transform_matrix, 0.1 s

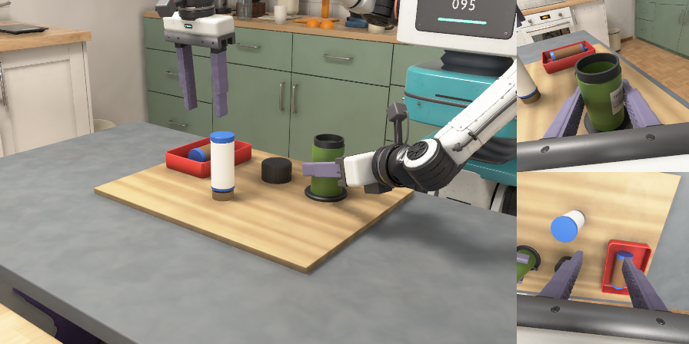R 592 -277 166, -11 -1 -99, 7 -100 0, 66. L 476 -87 64, -26 -92 -31, -96 27 0, 57. Base. Camera 1311 498 431, -70 -62 -35, -67 74 1
right matrix: 0.992 0.069 -0.107 0.592 0.068 -0.998 -0.012 -0.277 -0.108 0.005 -0.994 0.166; gripper: 0.066
left matrix: -0.084 -0.963 -0.257 0.476 -0.294 0.270 -0.917 -0.087 0.952 -0.002 -0.306 0.064; gripper: 0.057
base: 0.000 0.000 0.000

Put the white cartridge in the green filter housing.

right matrix: 0.996 0.070 -0.047 0.608 0.069 -0.998 -0.007 -0.234 -0.047 0.004 -0.999 0.177
left matrix: -0.086 -0.963 -0.256 0.475 -0.295 0.270 -0.917 -0.087 0.952 -0.003 -0.307 0.064; gripper: 0.047
